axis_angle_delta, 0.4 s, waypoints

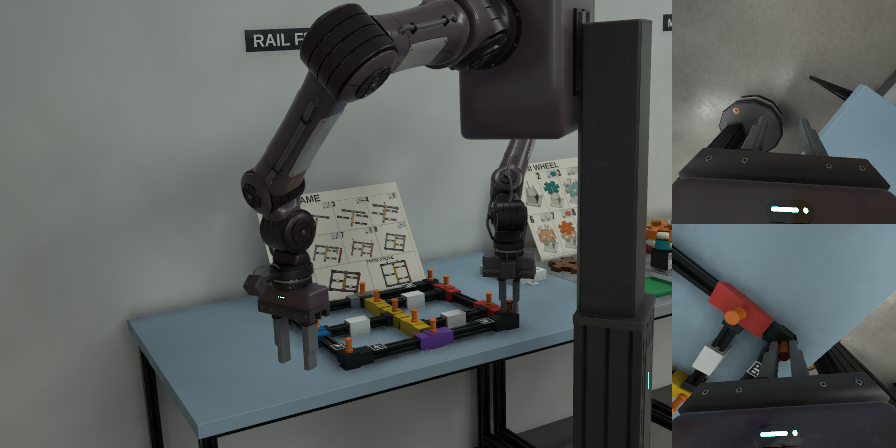R 147 -242 48, 0 0 -100, -99 -17 0, 15. L 300 395 151, 0 0 -100, 98 -17 0, 44. Base. Camera -315 1323 602, 48 -85 -21, -87 -48 -6

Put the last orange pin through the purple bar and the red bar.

right position: 0.0 0.0 -0.4; rotation: -0.99 0.10 -0.01 0.1; gripper: 2.5
left position: 0.0 0.0 0.0; rotation: 0.91 -0.41 0.05 0.1
base: 0.0 0.0 0.0
